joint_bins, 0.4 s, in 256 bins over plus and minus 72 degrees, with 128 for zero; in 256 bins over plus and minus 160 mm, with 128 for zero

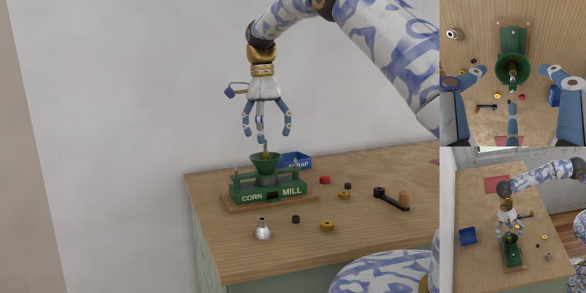R joints -16 41 -12 62 9 78 33, 622 90 186, 0 0 -100, 88 -47 0, 99, tips 0 -57 147, 50 29 147, -50 28 147. Torso joints 578. Base. Camera -213 364 369, 96 -17 -23, -19 -98 -8

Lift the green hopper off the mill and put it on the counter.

128 133 129 141 129 111 127 178 128 128 128 128 128 128 128 128 128 128 128 128 128
